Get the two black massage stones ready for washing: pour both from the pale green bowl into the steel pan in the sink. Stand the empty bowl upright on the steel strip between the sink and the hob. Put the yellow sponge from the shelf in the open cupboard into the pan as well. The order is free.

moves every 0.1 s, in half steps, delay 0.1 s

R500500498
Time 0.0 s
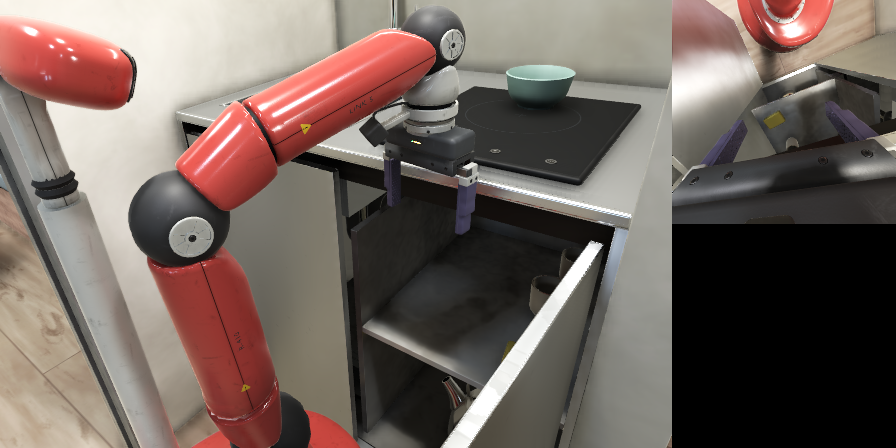C530 R527586396500600500433500574110e456560358

R500494498
R500482498e500484500
R500466498e500466500
R500454498e500456500
R500448498e504456501
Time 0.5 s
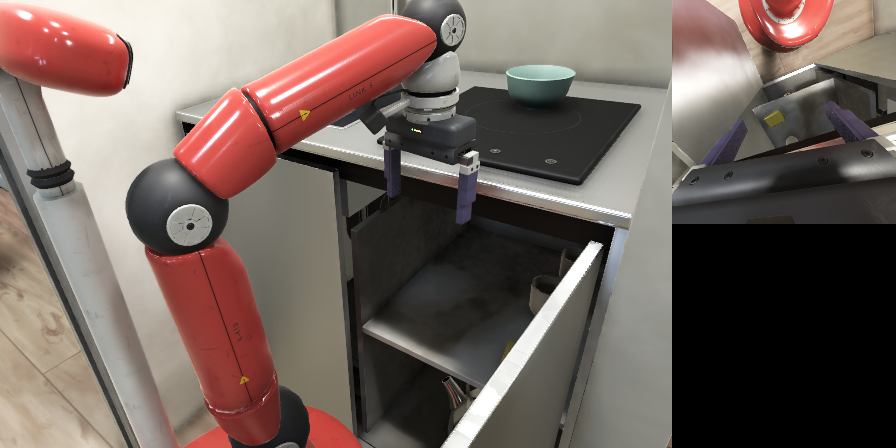C530 R527581396500600500433500574110e456557358

R500450500e504458501
R502456500e500458500
R500458498e500456500
R500458498e500456500
R500458498e498458500
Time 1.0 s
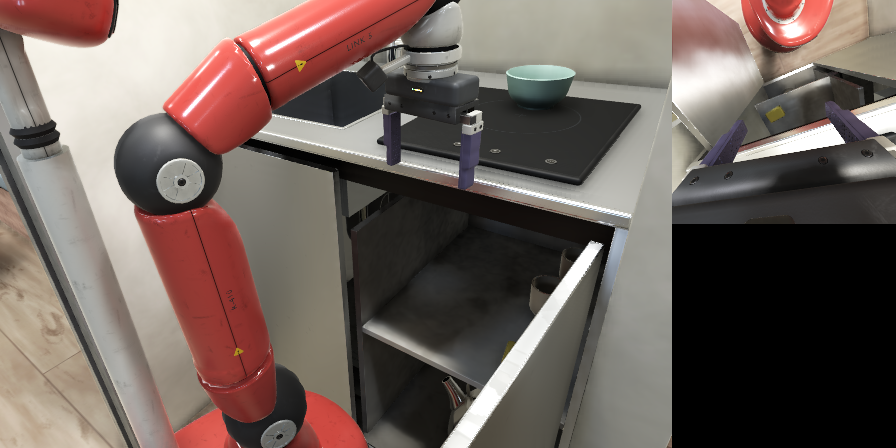C530 R527568396500600500433500574110e457545358

R500466498e496458499
R500480498e494468499
hold
hold
hold
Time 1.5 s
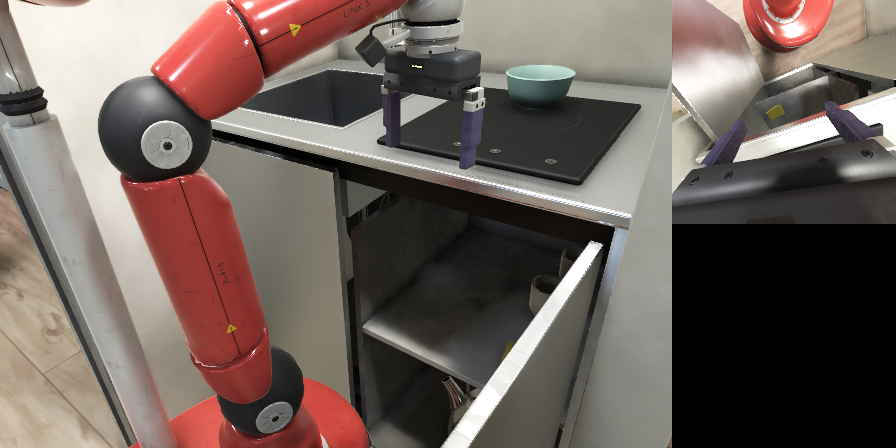C530 R526563396500600500433500574110e456536358

hold
R504498501502500500460
R514496509505500497460
R529494523510502492460
R550492541519502488460
R567490555526502484462
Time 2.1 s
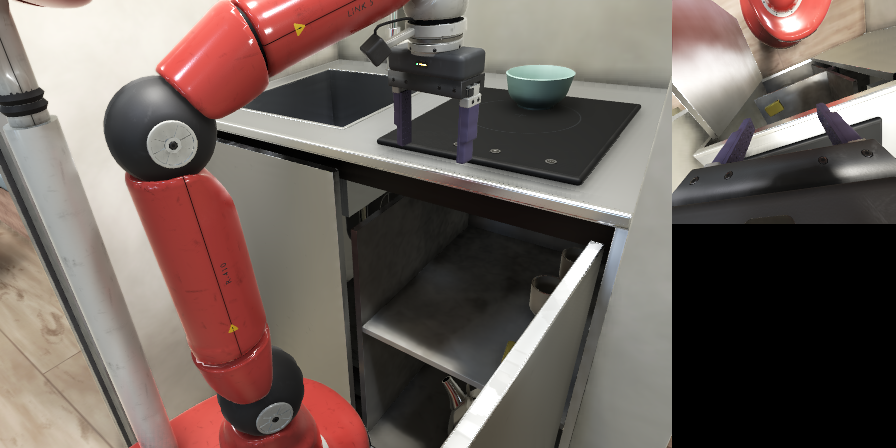C530 R529562399503600503434499575080e457537358

R578486561529502480500
R579484566529502480500
R581484566532502479500
R581484566532502479500
R581482566532502479500
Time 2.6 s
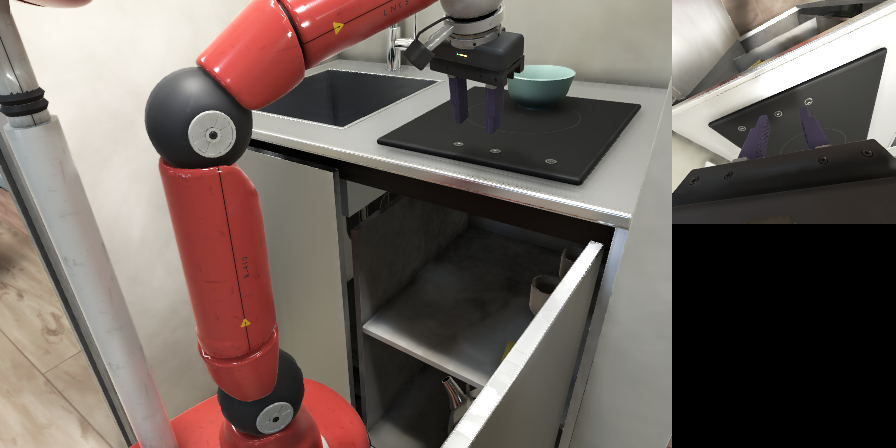C530 R549559415519594527434492575042e466536362

R581482566532504479500
R581480566532504479500
R580478564532502479500
R580480564534502479500
R580480564534502479500
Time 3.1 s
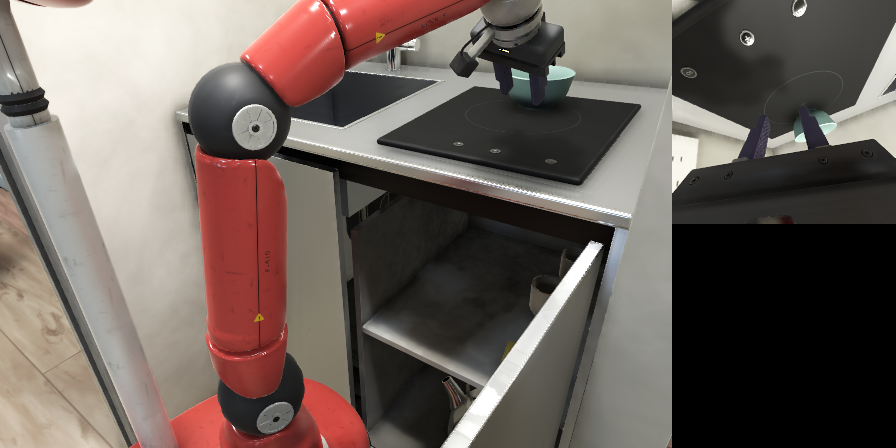C530 R570555432536579550434484573042e475537367

R576480561532502479500
R569480555527504480500
R554482541522504485500
R536488529515502489500
R518492512508500494500
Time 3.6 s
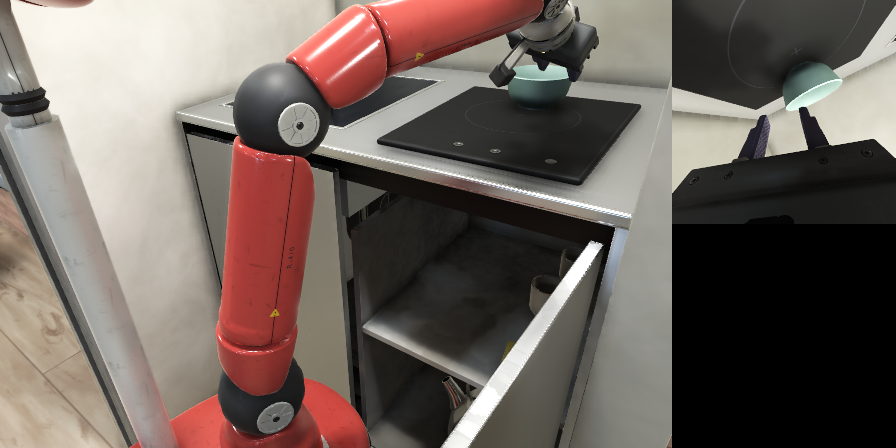C530 R589550447549557566432477570042e484538371

hold
hold
hold
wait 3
R499498496
hold
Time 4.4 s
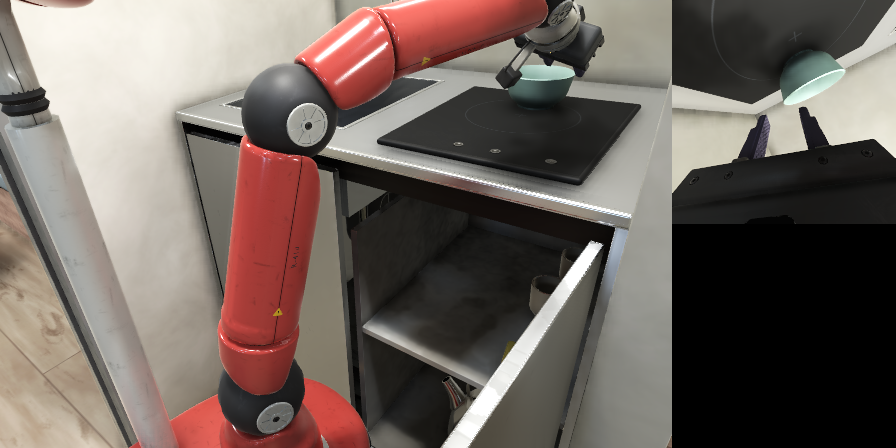C530 R591549449550553568431477569042e485539372

hold
hold
R507502514
R515510530502498500500
R526520545
R529524550
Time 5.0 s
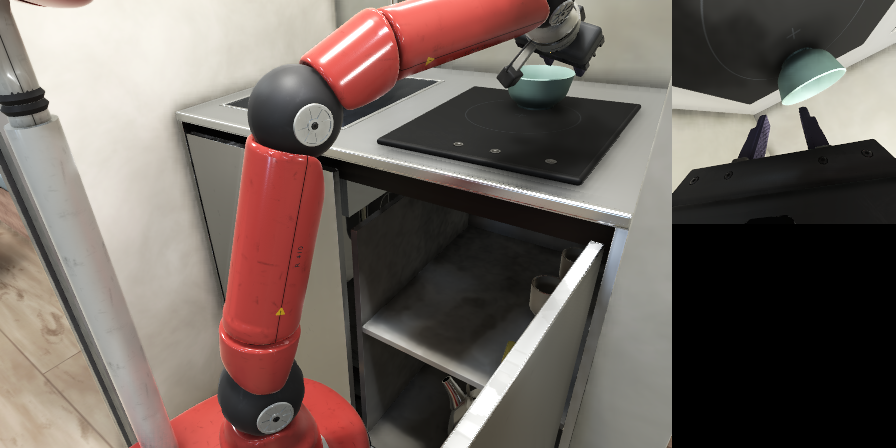C530 R593550452550553568431476569042e488539373

R526528545500498498500
R521530532
R518528521
R513524513
R508516508
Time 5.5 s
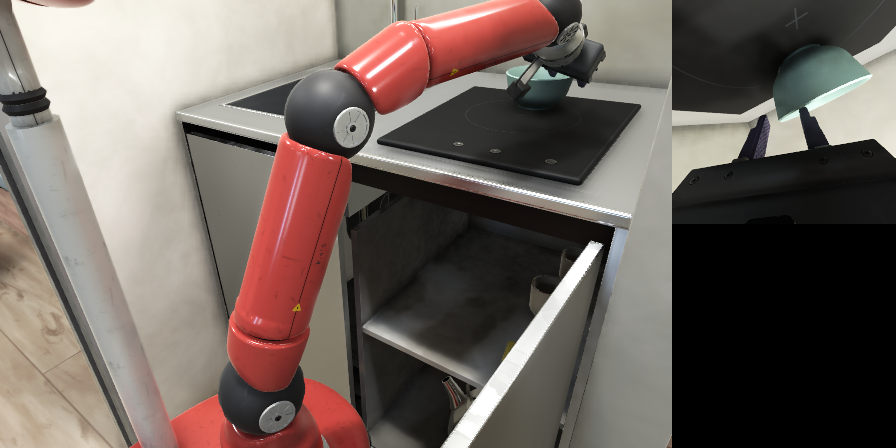C530 R600558462550553569430477568042e496542379

R502504500
hold
R499498496500500500460
R500498498500500500460
R500498498500500500460
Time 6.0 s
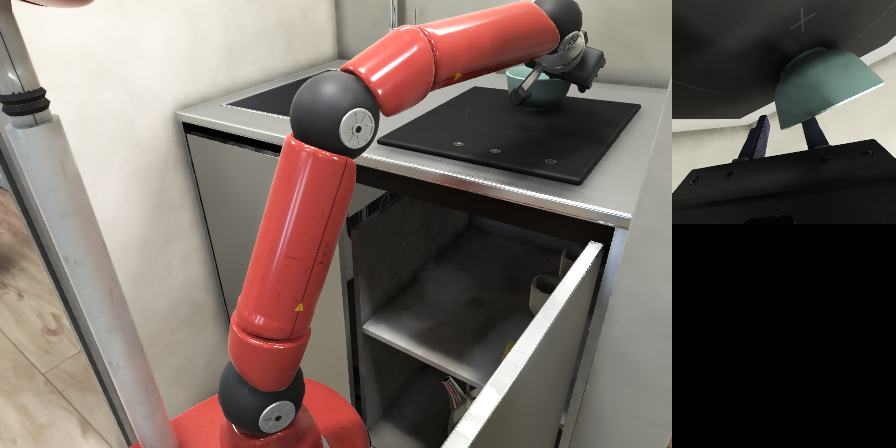C530 R601560463549553569430477568041e497543379

hold
hold
hold
R499498498
R496486493
R492472490
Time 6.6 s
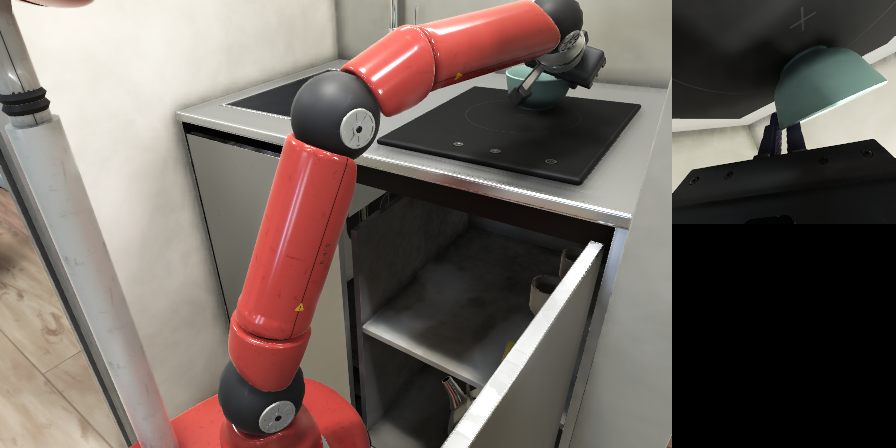C530 R601560463549553569430477568008e497543380

R487456485502500500500
R483450484
R485456484
R491466488
R496482493
